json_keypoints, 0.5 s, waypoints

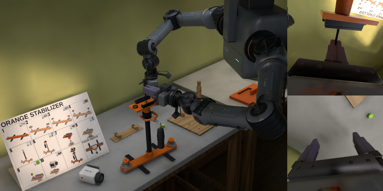R 395 -309 104, 0 0 -100, 0 100 0, 94. L 476 73 353, 66 -75 0, 75 66 0, 5. Base. Camera 671 1467 1049, -11 -88 -46, -99 16 -6
{"right": {"points": [395.0, -308.6, 224.0, 395.0, -365.6, 104.0, 395.0, -251.6, 104.0]}, "left": {"points": [396.9, 163.7, 352.8, 485.1, 81.4, 353.2, 466.4, 65.1, 353.3]}, "base": [0.0, 0.0, 0.000]}

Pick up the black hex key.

{"right": {"points": [395.1, -308.8, 224.1, 395.1, -365.9, 104.2, 395.1, -251.9, 104.1]}, "left": {"points": [419.1, 178.5, 351.2, 489.2, 80.3, 351.4, 468.0, 68.2, 351.4]}, "base": [-0.1, -0.1, 0.000]}
